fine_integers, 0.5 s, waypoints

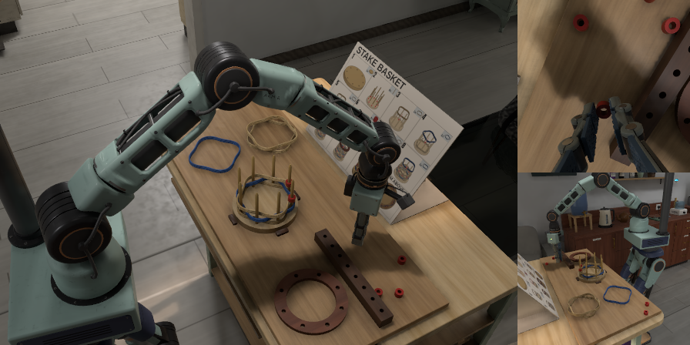R 615 25 907, 0 2 -100, -61 -79 -1, 18. Base. Camera 164 -657 1874, 21 68 -70, 96 -29 0
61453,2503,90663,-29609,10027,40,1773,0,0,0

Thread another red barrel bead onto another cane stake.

52728,9056,97853,-29642,10041,101,0,-6,0,0
